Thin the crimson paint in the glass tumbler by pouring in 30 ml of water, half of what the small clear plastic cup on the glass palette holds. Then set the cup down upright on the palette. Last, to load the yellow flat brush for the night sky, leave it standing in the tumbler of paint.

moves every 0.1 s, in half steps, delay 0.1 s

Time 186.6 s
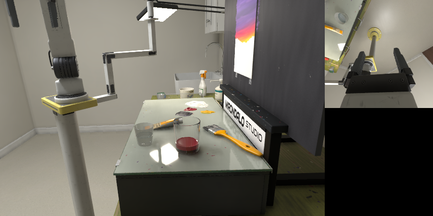C516 R425484378500600500427500431068

hold
R516524507508512501500
R537562521522532502500
R552590530530544504500
R558596530534548504500
R560596530534550504500
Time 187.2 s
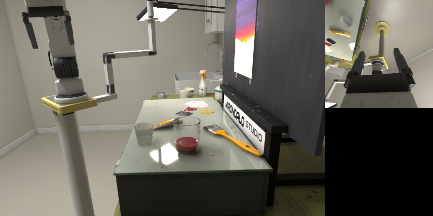C516 R433497383500599515414507450068

R560594530534550502500
R560594530532548502500
R560594530532548502500
R560594530534548504500
R560592528534550504500
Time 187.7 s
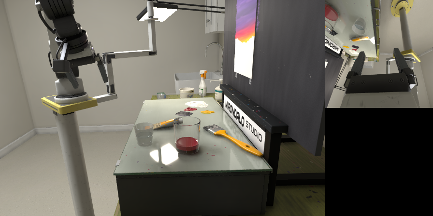C516 R450525391512589544401513500068

R562594528532550502500
R562592528532548502500
R562592526532548502500
R562592526532548502500
R545570519524538502500
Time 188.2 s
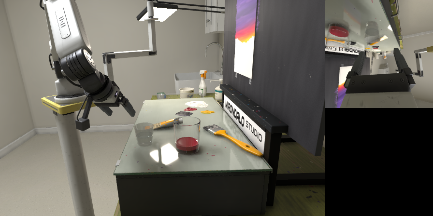C516 R467549398533574559411503545068

R520532507512518501500
R504506500
hold
hold
R511516513
R522534528
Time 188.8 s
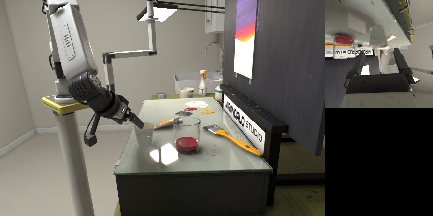C516 R469554399537571560415500553068

R528544536
R523544538
R522542536
R520540533
R518534529
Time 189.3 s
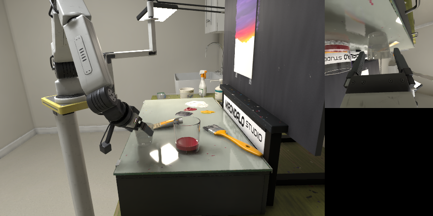C516 R476565409537571560415500552068

R515526521
R507514513
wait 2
R500500500
hold
R500500500500500500495
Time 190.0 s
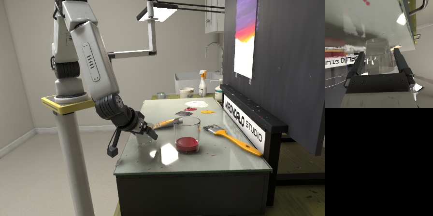C516 R478569412537571560415500552068

hold
R500500500500500500495
hold
R500500500500500500495
hold
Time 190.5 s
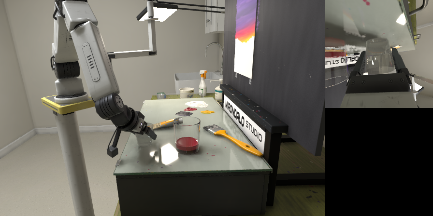C516 R478569413537571560415500552059

R500494500500500500495
R502480498
R507462492496500502500
R511448485492500505500
R520436477487500507500
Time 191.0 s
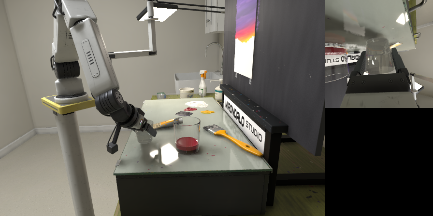C516 R479565412537572559415500553058

R526428468485500509505
R533424460481500511500
R535428456479500513500
R542438451479500515500
R546454445479500515500
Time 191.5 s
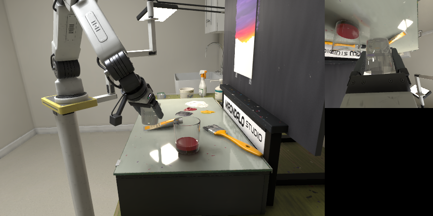C516 R486547403530583548415500552058

R548474441479500513500
R550494441479500511500
R546504447483500509500
R535508460487500507500
R522506473492500503500
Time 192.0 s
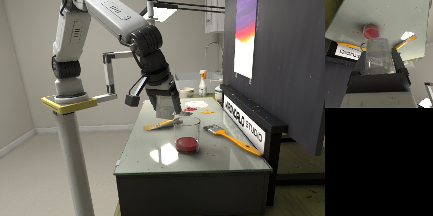C516 R499541388519593532415500552058

R511502489496500502500
hold
hold
R500500500498500502500
R508504501487500507500
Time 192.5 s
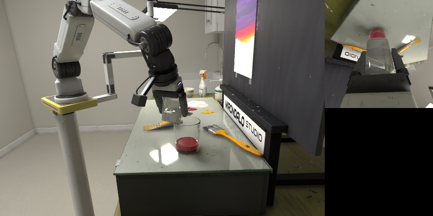C516 R501542385518594529415500552058

R518506503477500514500
R516508507471500518500
R511508511469500518500
R505508510469500518500
R505506508471500518500
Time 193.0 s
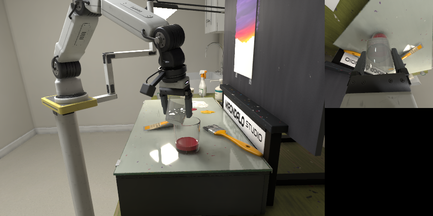C516 R503543387506599510415500552058

R502504504475500516500
R502502502477500514500
R500502500479500513500
R500502500481500511500
R500502500485500509500
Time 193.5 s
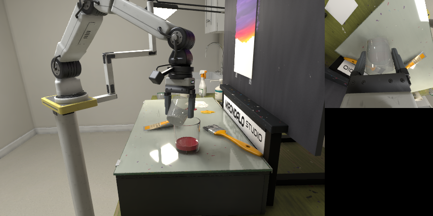C516 R504545388492599487415500552058

R500502502487500509500
R500502502487500507500
R500502500489500507500
R502500500492500505500
R502500500494500504500
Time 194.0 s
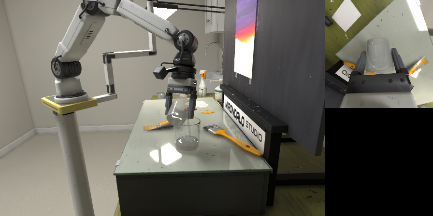C516 R504545388484596475415500552058

hold
hold
hold
hold
hold
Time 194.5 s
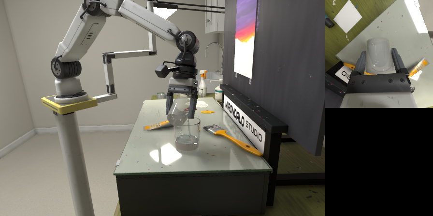C516 R505545388484595473415500552058

hold
R500500502
hold
R502498502508500497500
R502494504517500489500
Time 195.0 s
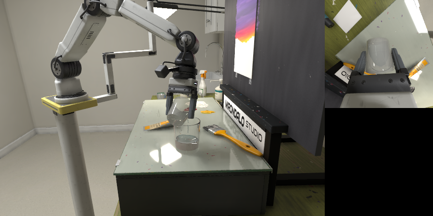C516 R505545388484595473415500552058

R504492506525500484500
R505488510529500482500
R505486508533500480500
R505488508533500480500
R506492506531500480500
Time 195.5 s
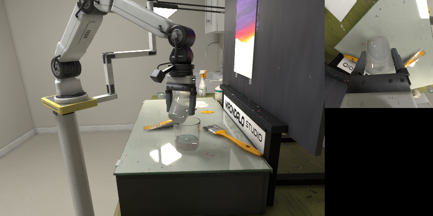C516 R505543390497600495415500552058

R504496506527500482500
R502498502517500489500
hold
hold
R500500500500500500500
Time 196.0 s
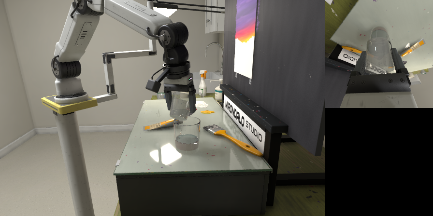C516 R506542391509599514415500552058

hold
R496498504502500498500
R479496517508500495500
R460494529515500491500
R445496540523500488500
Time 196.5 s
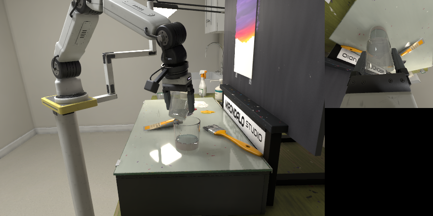C516 R505542392510598516415500552058

R439504546529500484500
R437520548531500480500
R439538546531500480500
R445556542533500480500
R451568539533500482500
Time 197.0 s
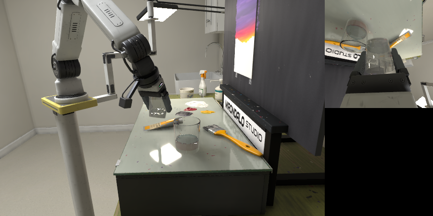C516 R489545404525589539415501553058

R458574533529500484500
R464572528523500486500
R475564518517500489500
R483554511511500493500
R492540505
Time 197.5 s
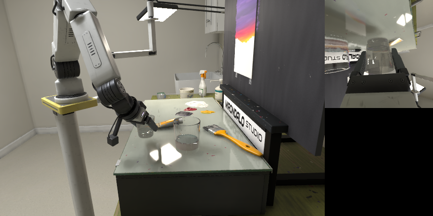C516 R479563412536573558415500553058

R498526502502500500500
hold
R500502500
hold
hold
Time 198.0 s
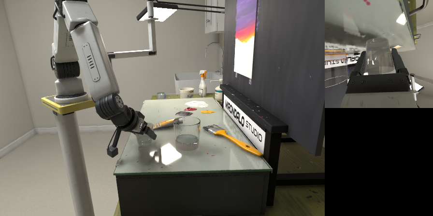C516 R478569412537571560415500553058

R500500500500500500510
hold
hold
hold
hold
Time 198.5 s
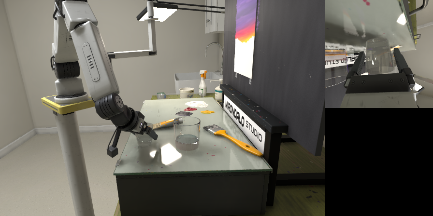C516 R478569412537571560415500553068

hold
hold
hold
hold
R487474479
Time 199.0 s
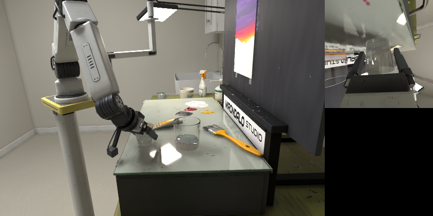C516 R478569412537571560415500553068

R473448458
R469428452496496500500
R477424462492490501500
R492418477484482501500
R509420489478476500500
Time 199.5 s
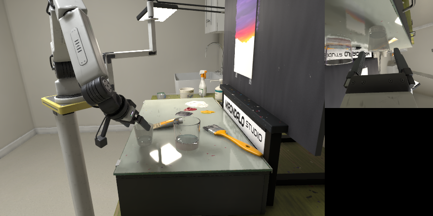C516 R473554404534573559413502549068

R538440499476472502500
R564464506474470502500
R588484508474470502500
R600496509474470502500
R606504509474470502500
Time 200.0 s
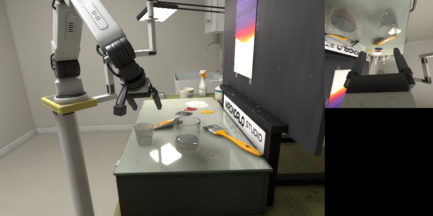C516 R487542404519586547403508523068

R606504509472470502500
R608504510472470502500
R608502510474472500500
R606504507474470500500
R602510507472470500500
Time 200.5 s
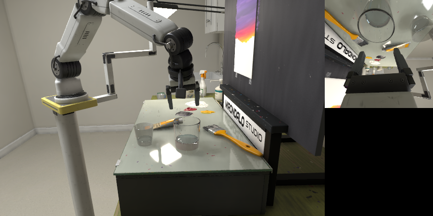C516 R515543406507596528401509494068

R596526507472470502500
R586544506474470502500
R574566503474470502500
R562576502474472500500
R538552501484482499500
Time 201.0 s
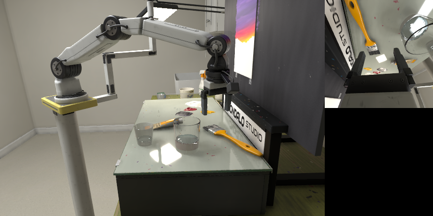C516 R536552407500600508405502469068

R516520499494494500500
hold
hold
hold
R516512501505500488468
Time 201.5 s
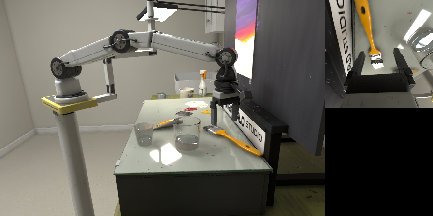C516 R541559407500600500408500461068

R530526502507500480500
R528540502507500482500
R520544503505498490500
R512546503
R508544503500500498500
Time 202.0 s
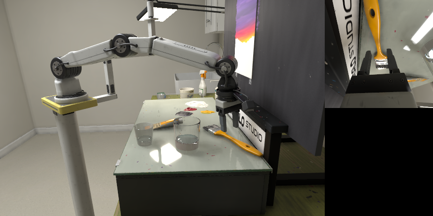C516 R546567408511599505409512461036

R504538502
R504528502
R502514500
hold
hold
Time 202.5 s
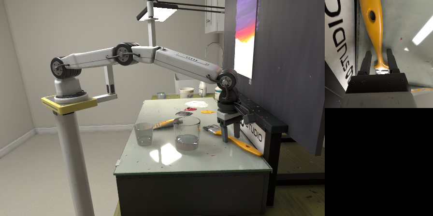C516 R547574408511599505409512461036

R500500500500500500464
hold
hold
hold
R494486498496502500500
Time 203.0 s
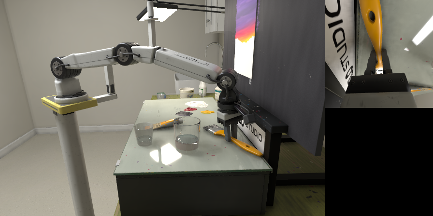C516 R547574408511599505409512461014

R480462497490506501500
R468438494484512503500
R463428489474520504500
R461424483464526505500
R461422479456532505500
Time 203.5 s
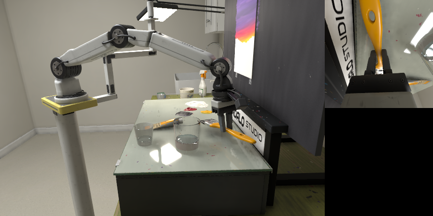C516 R542563407510599492405507468014

R460422477454534505500
R460422475451536507500
R460422477451536507500
R458420477451536507500
R455420479451536507500
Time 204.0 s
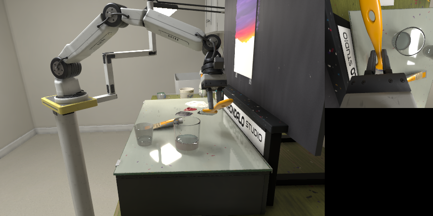C516 R531543401496587451400495498014

R454424477451536507500
R448432476451536507500
R438442474451536507500
R430450473451534507500
R424458471451534507500
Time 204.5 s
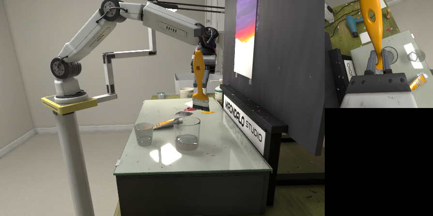C516 R516523394469555423406496535014

R430466475456532505500
R459480485474520504500
hold
R500500500
hold
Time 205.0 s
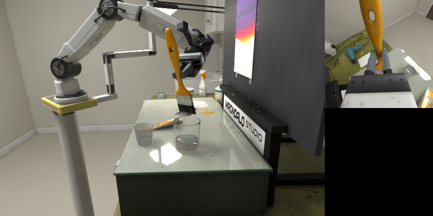C516 R505517390453534418414504551014

R500502500
R500524500502500498500
R498552500504500496500
R498574498506500496500
R498580498506500494500
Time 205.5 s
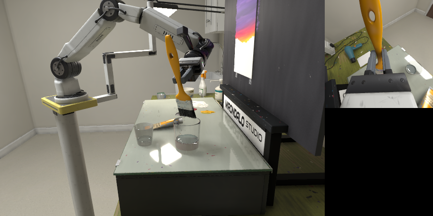C516 R505524390453536419414505551014

R498576498506500494500
R498568498506498496500
R498554498
R500540500502500498500
R500522500
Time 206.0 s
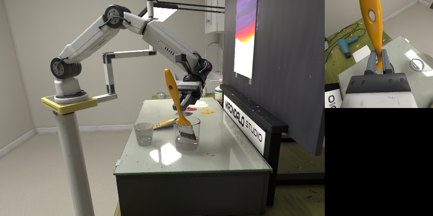C516 R504542389455541420414505551014

R500508500
hold
hold
R500500500500500500540
R500500500500500500540
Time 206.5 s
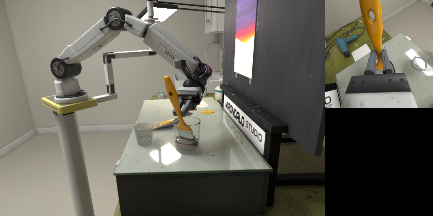C516 R504544389455542421414505551014

R500500500500500500540
R500500500500500500520
hold
hold
R502496504
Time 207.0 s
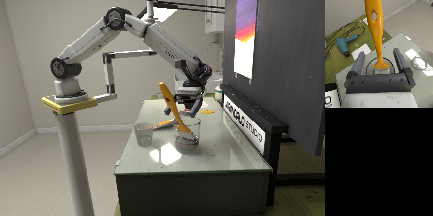C516 R504544389455542421414505551068

R512484523
R525472544
R530460556
R530454556
R530446552
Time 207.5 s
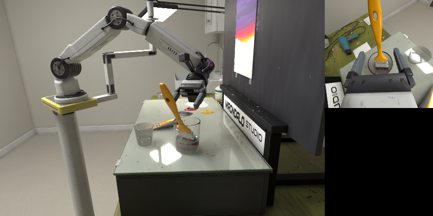C516 R509537398455542421414505551068

R527448548
R516464531
hold
hold
hold
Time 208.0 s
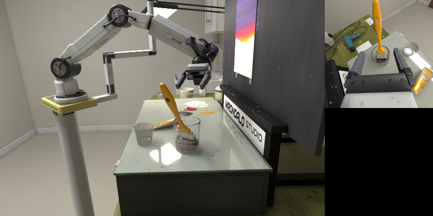C516 R514529407455542421414505551068

hold
hold
hold
hold
hold
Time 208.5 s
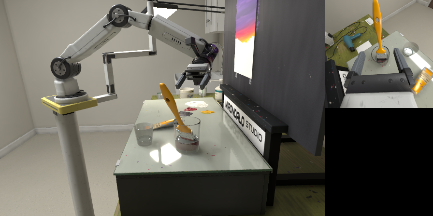C516 R514529406455542421414505551068

hold
hold
hold
hold
hold
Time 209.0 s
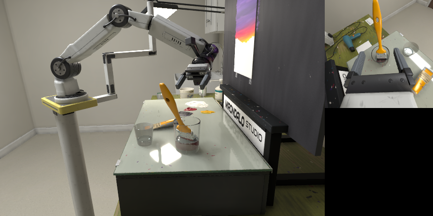C516 R514529406455542421414505551068

hold
hold
hold
hold
hold
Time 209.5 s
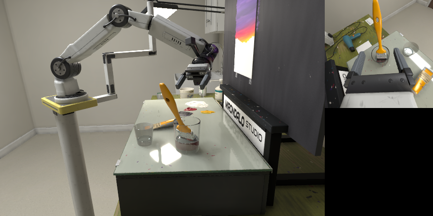C516 R514529406455542421414505551068

hold
hold
hold
hold
hold
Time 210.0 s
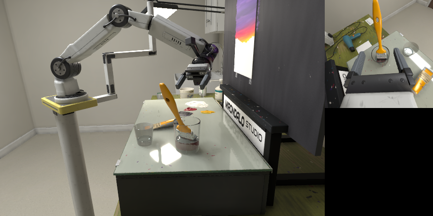C516 R514529406455542421414505551068

hold
hold
hold
hold
hold
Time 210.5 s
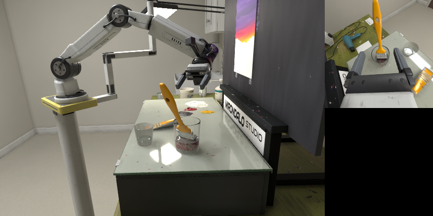C516 R514529406455542421414505551068

hold
hold
hold
hold
hold
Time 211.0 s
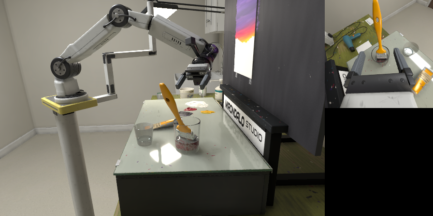C516 R514529406455542421414505551068

hold
